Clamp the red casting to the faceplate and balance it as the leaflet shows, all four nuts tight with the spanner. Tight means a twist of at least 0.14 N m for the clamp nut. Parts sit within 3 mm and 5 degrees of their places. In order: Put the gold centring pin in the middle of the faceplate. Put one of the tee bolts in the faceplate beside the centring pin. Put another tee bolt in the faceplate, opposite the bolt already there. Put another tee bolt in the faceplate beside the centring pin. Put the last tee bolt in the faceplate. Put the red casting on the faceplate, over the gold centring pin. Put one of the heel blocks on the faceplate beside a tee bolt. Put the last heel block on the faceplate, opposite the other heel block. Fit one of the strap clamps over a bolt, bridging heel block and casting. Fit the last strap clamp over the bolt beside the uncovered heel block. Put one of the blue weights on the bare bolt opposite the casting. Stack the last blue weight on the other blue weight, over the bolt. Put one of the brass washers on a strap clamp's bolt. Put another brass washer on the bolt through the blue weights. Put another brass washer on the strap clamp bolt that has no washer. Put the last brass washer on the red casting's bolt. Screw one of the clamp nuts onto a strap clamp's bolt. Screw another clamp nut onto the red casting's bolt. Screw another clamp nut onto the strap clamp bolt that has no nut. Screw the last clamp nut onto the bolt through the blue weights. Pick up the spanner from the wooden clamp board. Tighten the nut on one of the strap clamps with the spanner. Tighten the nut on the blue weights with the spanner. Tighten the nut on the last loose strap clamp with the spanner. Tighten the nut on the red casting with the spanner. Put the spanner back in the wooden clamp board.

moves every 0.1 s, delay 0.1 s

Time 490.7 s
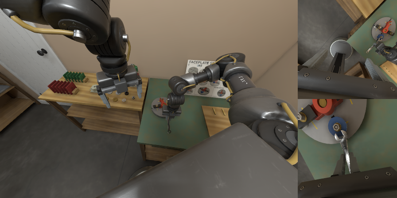C549 R535654337496600500600504494013e591560349 L478573311500600500592500540110e428483274

R500500500
R499501502500501500500
R499501503
R499501504500501500500
R499500503
hold
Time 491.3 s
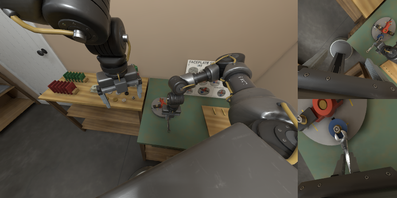C549 R535655338496600500600504493013e591560349 L478573311500600500592500540110e428483274

R498499500501501500500
R496500500501503500500
R495500501500505500500
R494499501500507500500
R493499501500509500500
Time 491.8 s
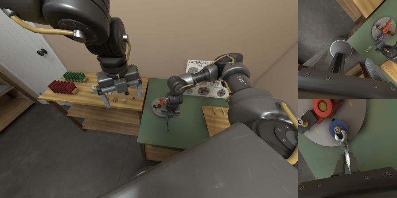C549 R534655338497600501599503487013e590560350 L478573311500600500592500540110e428483274

R493499502500510500500
R493500502500509501500
R495500503500506501500
R497500503500504500500
R498499505500501500500
